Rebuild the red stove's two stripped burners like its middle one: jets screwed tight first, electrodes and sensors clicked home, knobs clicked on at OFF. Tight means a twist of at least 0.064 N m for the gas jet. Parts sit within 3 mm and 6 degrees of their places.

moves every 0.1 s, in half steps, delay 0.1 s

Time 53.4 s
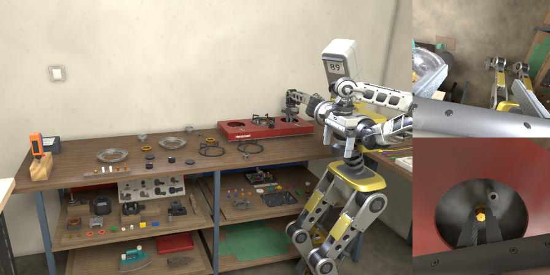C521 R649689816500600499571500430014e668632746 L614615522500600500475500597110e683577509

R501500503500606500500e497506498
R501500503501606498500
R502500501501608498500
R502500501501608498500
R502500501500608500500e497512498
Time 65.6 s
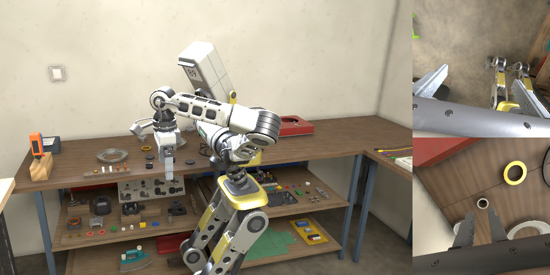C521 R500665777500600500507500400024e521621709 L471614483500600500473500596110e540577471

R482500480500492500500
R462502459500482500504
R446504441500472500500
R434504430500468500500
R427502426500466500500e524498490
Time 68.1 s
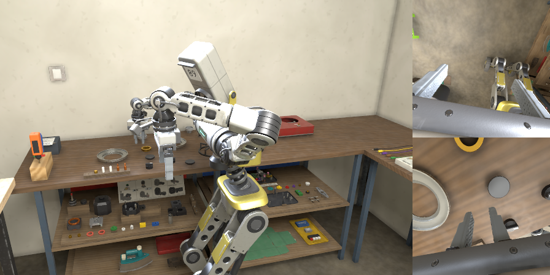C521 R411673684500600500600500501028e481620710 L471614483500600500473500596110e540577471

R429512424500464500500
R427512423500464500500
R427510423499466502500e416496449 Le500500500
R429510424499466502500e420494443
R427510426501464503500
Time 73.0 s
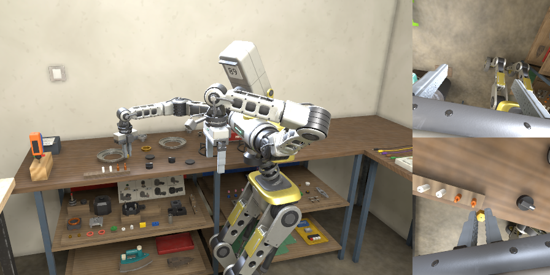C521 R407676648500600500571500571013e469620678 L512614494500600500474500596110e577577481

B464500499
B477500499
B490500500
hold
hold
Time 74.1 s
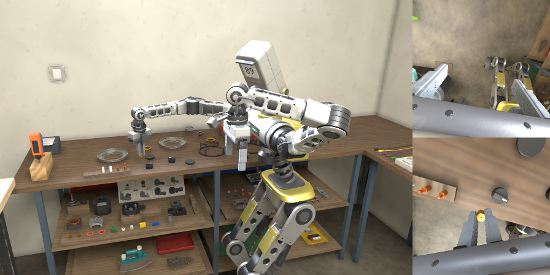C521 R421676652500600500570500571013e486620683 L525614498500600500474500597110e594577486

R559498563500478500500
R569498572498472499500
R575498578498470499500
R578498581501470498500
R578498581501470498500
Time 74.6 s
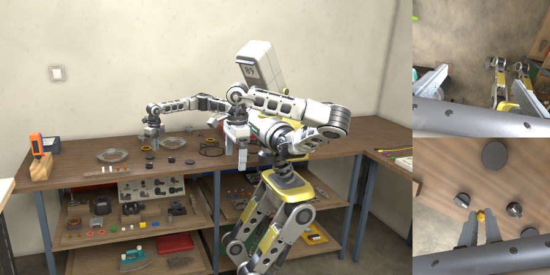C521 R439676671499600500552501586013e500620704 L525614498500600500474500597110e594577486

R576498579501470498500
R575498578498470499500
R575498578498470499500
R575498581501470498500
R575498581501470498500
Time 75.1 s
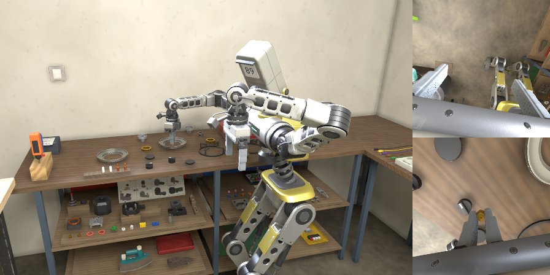C521 R460675692500600500525500597013e523620721 L525614498500600500474500597110e594577486

R576498579500470500500
R576496579500470500500e593500520
R576496579500470500500e590504514
R575498578500470500500e588504507
R575500578501470498500e582502501
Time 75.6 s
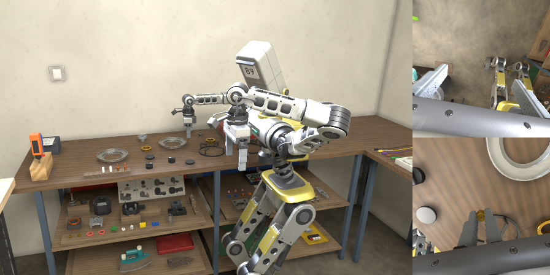C521 R481674714499600500497500600013e549620727 L525614498500600500474500597110e594577486

R576498579501470498500e578500496
R575498581500470500500e576502489
R575498581500470500500e570502487
R576498579500470500500e561500486
R575498578500468500500e555500484
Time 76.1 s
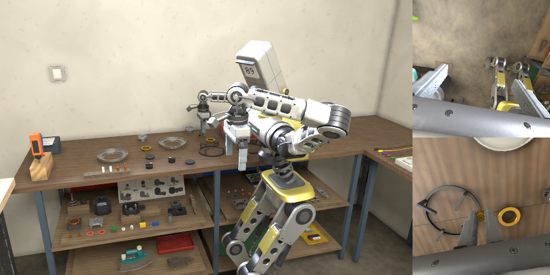C521 R501674736500600500470500595013e571621725 L525614498500600500474500597110e594577486

R575498578501468498500e550500484
R576498579501470498500e539500486
R575496581500470500500e534498487
R575498581500470500500e524500490
R575498578501468498500
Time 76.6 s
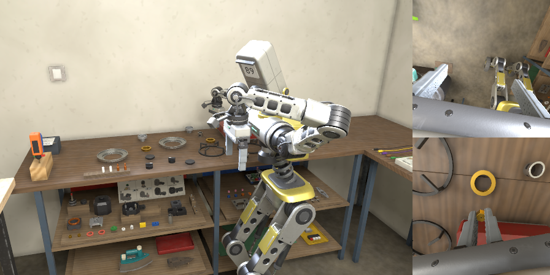C521 R522673758500600499444500583013e584621721 L525614498500600500474500597110e594577486

R575498578503468499500
R575500581502470501500
R576500579500470500500e491500506
R573502577501470498500e482502509
R568508574501470498500e473502511
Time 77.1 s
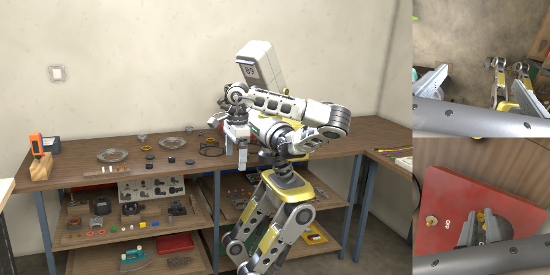C521 R543673779499600499423500564013e585620720 L525614498500600500474500597110e594577486

R556524560501476498500e468512512
R539542542501482498500e470520511
R520550524
R508548510502496501500
R499528504
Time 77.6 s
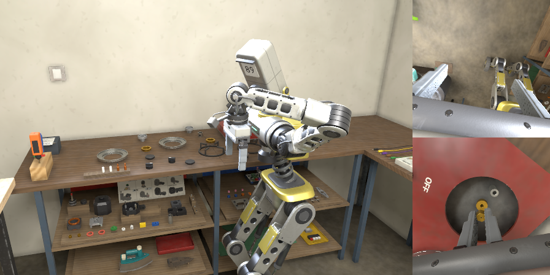C521 R555682791500600500414500551013e578623723 L525614498500600500474500597110e594576485

R499508502
R498500499
hold
hold
R500508500
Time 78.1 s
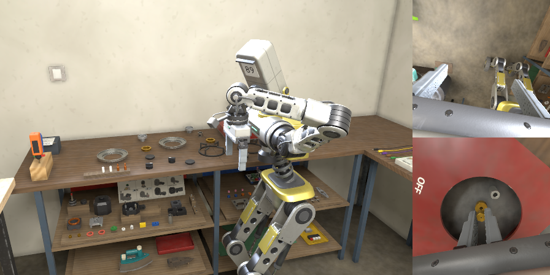C521 R555685791500600500414500550013e578625723 L525614498500600500474500597110e594576485

R499516497
R498522499
R500522500
R500514500
R498506499499500497500
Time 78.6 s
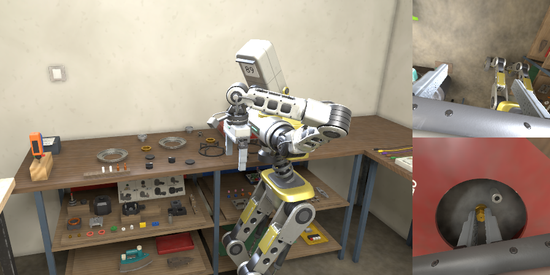C521 R555689791499600500414499550013e578627723 L525614498500600500474500597110e594576485

hold
hold
R501502498499542502500
R501502498499586502500
R501502498498602499500
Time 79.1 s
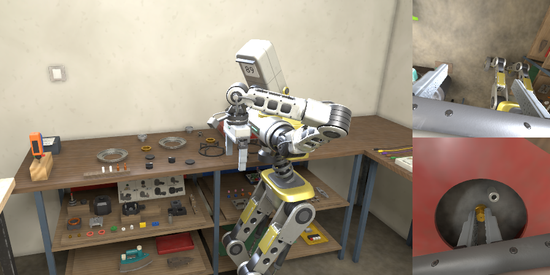C521 R555689791500600500426500567013e577627723 L525614498500600500474500597110e594576485

R500502500498604499500e496506502
R500502500500604500500
R500502500500604500500
R500502500500604500500
R500502500500604500500e499506497
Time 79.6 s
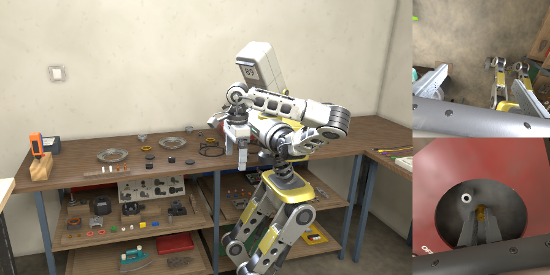C521 R555689791500600500513500599013e577627723 L525614498500600500474500597110e594577486

R500502500500604500500
R500502500500604500500
R500502500500602500500
R500502500500602500500
R500502500500602500500e501508498
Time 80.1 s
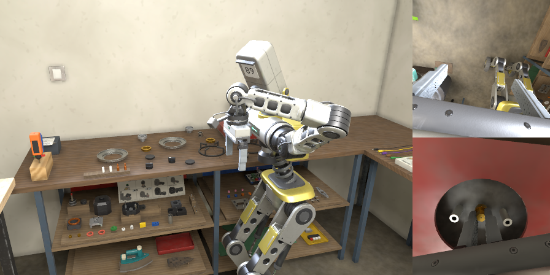C521 R555689791500600500589500546013e577628723 L525615498500600500474500597110e594577486

R500502500500602500500
R500502500500604500500
R500502500500604500500
R500502500500602500500
R500502500500602500500
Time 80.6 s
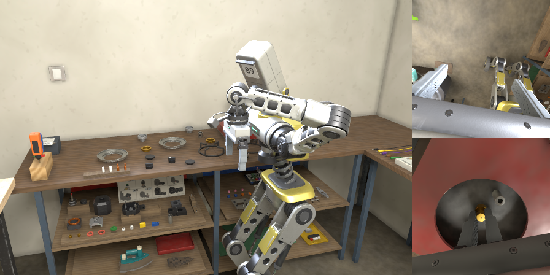C521 R555689791500600500588500453013e577628723 L525614498500600500474500597110e594577486

R502502501500604500500e501506498
R502502501500604500500
R502502501500602500500
R500502500500602500500
R500502500500604500500e501506498
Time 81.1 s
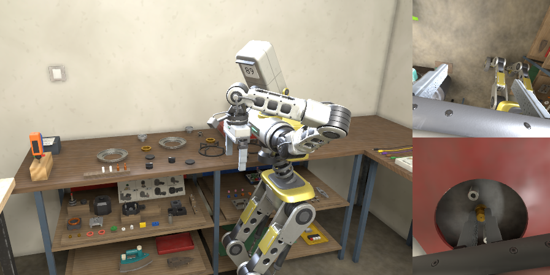C521 R554689791500600500512500401013e577629723 L525614498500600500474500597110e594577486

R500502500500604500500
R502502501500602500500
R503502499500594500500
R501502498500560500500
R501502498500522500500
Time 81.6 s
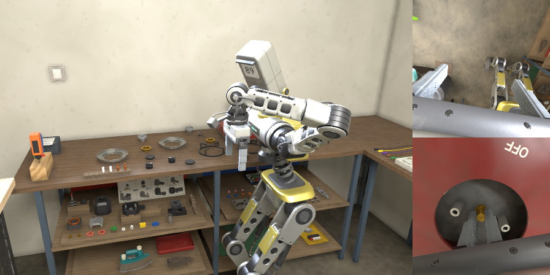C521 R555689791500600501429500429013e577629723 L525614498500600500474500597110e594577486

hold
hold
R501502498498500499510
R501500498498492499509
R499498502500454500500
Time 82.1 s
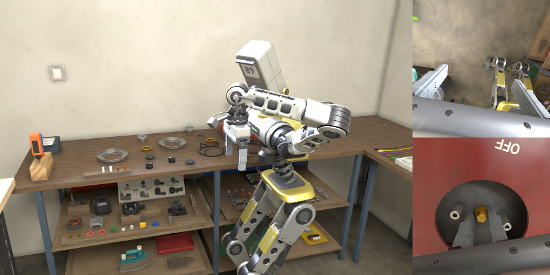C521 R555689791500600500426500432023e577629723 L525614498500600500474500597110e594577486

R499498502502414501500e503504499
R500500500500398500500
R500500500500394500500
R500500500500392500500
R500500500500394500500
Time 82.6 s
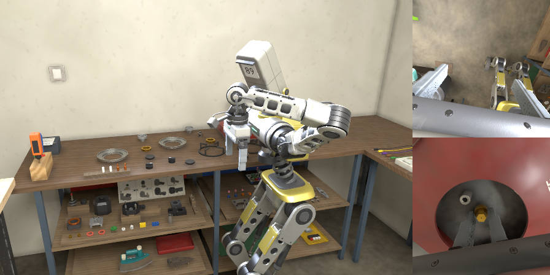C521 R555689791500600500500500400022e577629723 L525614498500600500474500597110e594577486

R500500500500394500500e501500498
R499500502500394500500
R500500500500394500500
R500500500500392500500
R500500500500392500500e501502498
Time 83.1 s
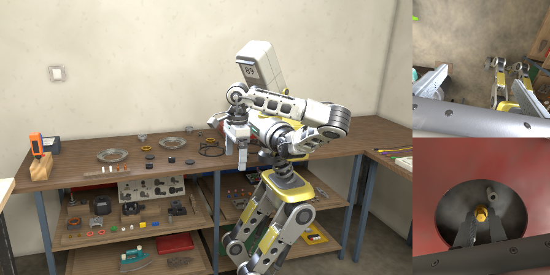C521 R555689791500600500584500445022e577628723 L525614498500600500474500597110e594577486

R500500500500394500500
R500500500500394500500
R500500500500394500500
R500500500500394500500e501504498
R500500500500394500500
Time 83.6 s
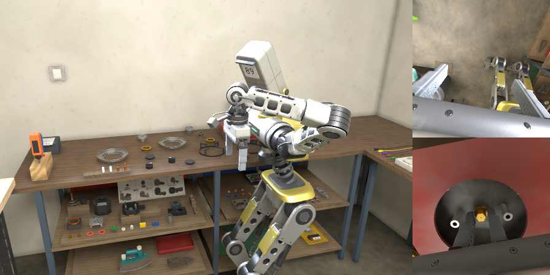C521 R555689791500600500591500541022e577627723 L525614498500600500474500597110e594577486

R500500500500392500500
R500500500500392500500
R500500500500394500500
R500500500500394500500
R500500500500394500500e499502502
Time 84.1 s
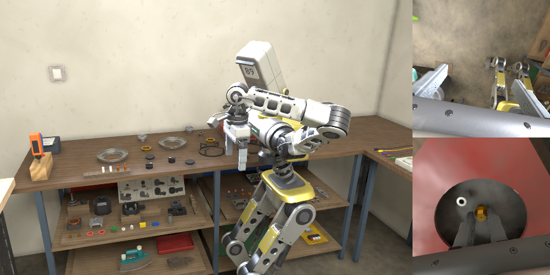C521 R555689791500600500515500599022e578627723 L525614498500600500474500597110e594577486

R500500500500394500500
R500500500500394500500
R500500500498392499500
R500500500498392499500e496504499
R500500500500400500500
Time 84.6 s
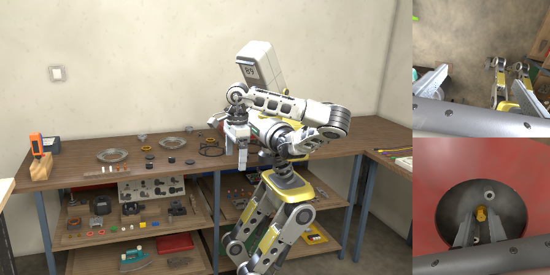C521 R555689791501600500424501565022e577626723 L525614498500600500474500597110e594577486

R503502499500434500500
R502500501500472500500
R500500500500492500500
R498500499
hold
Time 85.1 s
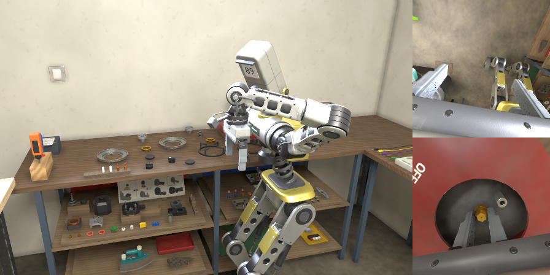C521 R555689791500600500404500530022e577627723 L525614498500600500474500597110e594577486

R500500500500500500490
hold
hold
hold
R500500500500508500500
R500500500500546500500
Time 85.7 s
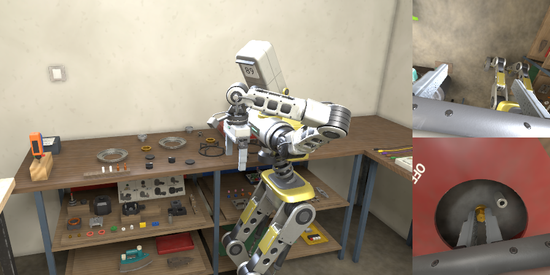C521 R555689791500600500404500530014e577627723 L525614498500600500474500597110e594577486

R500500500500586500500
R500500500500604500500e500502500
R502500501500606500500
R502500501500606500500
R500500500500608500500e499506497
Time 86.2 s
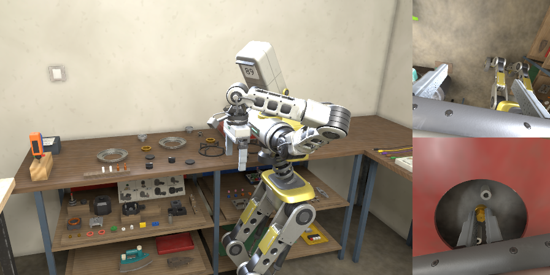C521 R555689791500600500448500586014e577627723 L525615498500600500474500597110e594577486

R500500500500608500500
R500500500500608500500
R500500500500608500500
R500500500500608500500
R501500498500606500500e504504498
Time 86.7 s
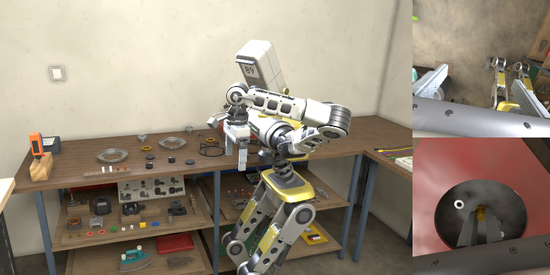C521 R555689791500600500545501589014e577627723 L525615498500600500474500597110e594576486

R501500498500606500500
R501500498500608500500
R500500500500608500500
R500500500498608499500e498504499
R500500500498608499500
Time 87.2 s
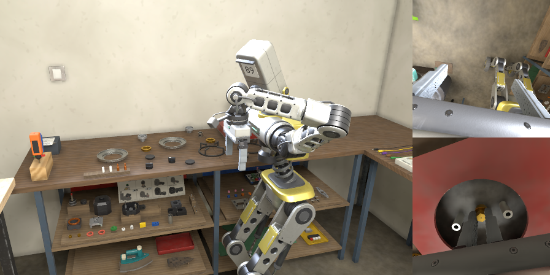C521 R555689791499600500600501510014e577628723 L525614498500600500474500597110e594576485

R500500500500606500500
R500500500500606500500
R500500500500608500500e498508499
R500500500500608500500
R500500500500608500500
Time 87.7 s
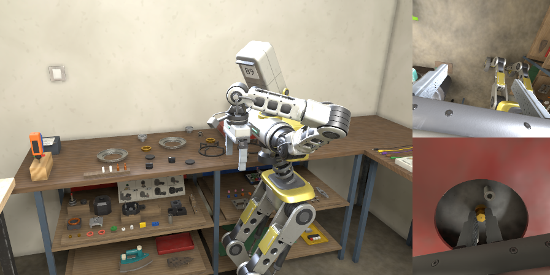C521 R555689791500600500562500421014e577629723 L525614498500600500474500597110e594577486

R500500500500608500500
R500500500500608500500
R500500500500606500500e500506500
R500500500500606500500
R500500500500600500500
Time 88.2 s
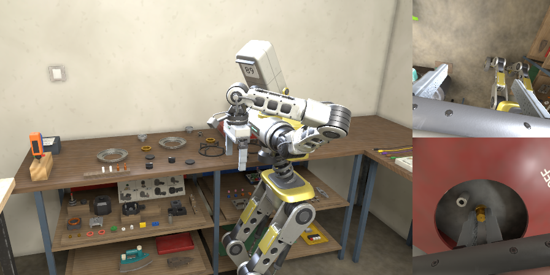C521 R555689791500600500466500406014e577629723 L525615498500600500474500597110e594577486

R500500500500564500500
hold
hold
R500500500500500500500
hold
R500500500500500500508
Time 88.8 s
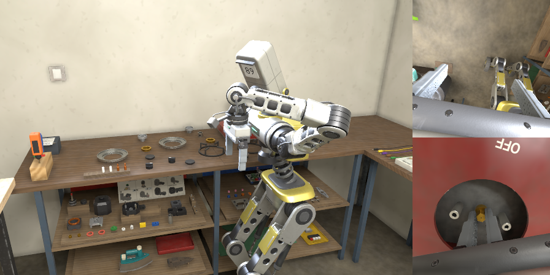C521 R555689791500600500426500432014e577629723 L525614498500600500474500597110e594577486

hold
hold
hold
R500500500500492500500
R500500500500456500500
R500500500500416500500
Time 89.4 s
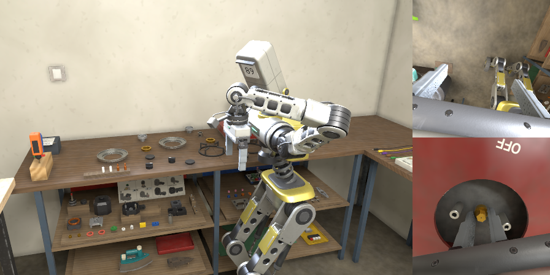C521 R555689791500600500428500431022e577629723 L525614498500600500474500597110e594577486

R500500500500396500500e501500498
R500500500500394500500
R500500500500394500500
R500500500500394500500
R500500500500394500500e500500500
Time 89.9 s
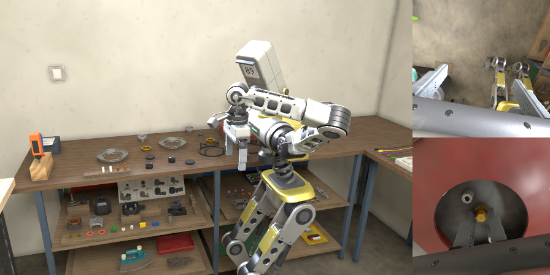C521 R555690791500600500509500400022e578628723 L525614498500600500474500597110e594577486

R500500500500392500500
R500500500500392500500
R500500500500394500500
R500500500500394500500e498506499
R500500500500394500500
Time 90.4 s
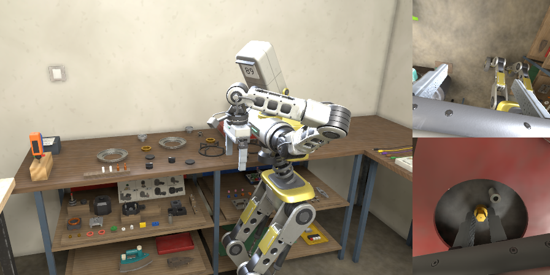C521 R555690791500600500589500454022e577628723 L525614498500600500474500597110e594577486

R500500500500394500500
R502500501500394500500
R500500500500392500500
R500500500500392500500
R500500500500394500500e500506500
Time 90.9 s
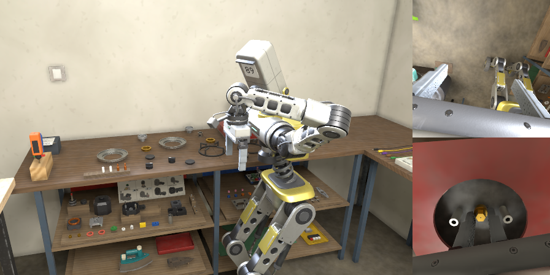C521 R555690791500600500586500550022e577627723 L525614498500600500474500597110e594576486

R500500500500394500500
R500500500500394500500
R500500500500394500500
R500500500500394500500
R500500500500392500500
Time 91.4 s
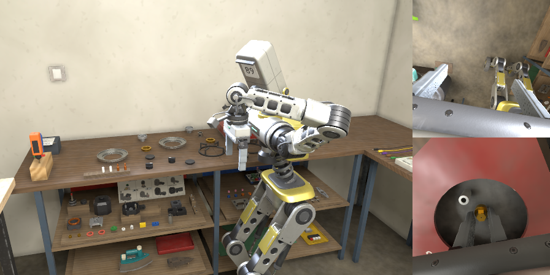C521 R555690791500600500505500600022e577627723 L525614498500600500474500597110e594577486

R500500500500392500500e500506500
R500500500500394500500
R500500500498394499500
R500500500498400499500
R500500500500434500500
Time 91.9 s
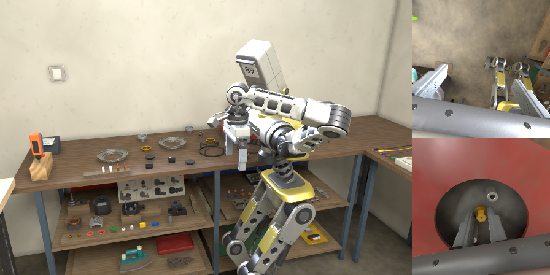C521 R555690791500600500418500558022e577627723 L525614498500600500474500597110e594576486

R502500501500470500500
hold
hold
hold
R500500500500500500490
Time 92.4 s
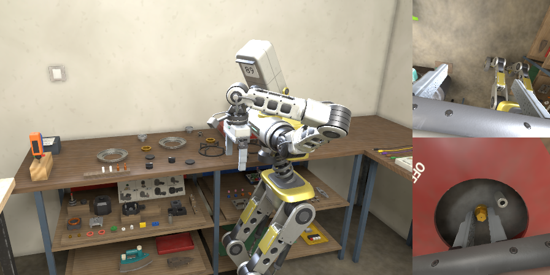C521 R555690791501600500404501530022e577627723 L525614498500600500474500597110e594576486

hold
hold
R501500498
R501500498500524500500
R501500498500568500500
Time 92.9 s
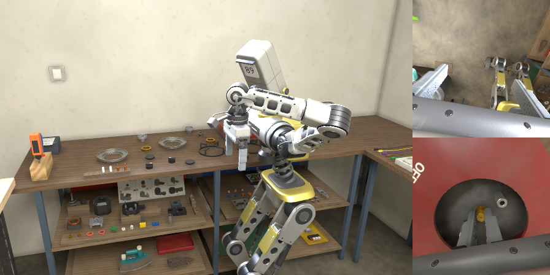C521 R555689791500600500405500531014e577627723 L525614498500600500474500597110e594576486

R501500498500598500500e501508498
R501500498500608500500
R501500498500608500500
R500500500500608500500
R500500500500608500500
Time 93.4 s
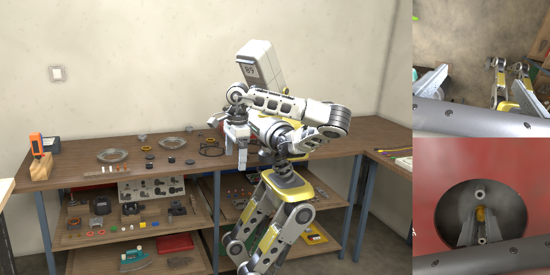C521 R555690791500600500466500594014e577627723 L525614498500600500474500597110e594576486

R500500500500608500500
R500500500500608500500e501508498
R500500500500608500500
R500500500500606500500
R500500500500606500500
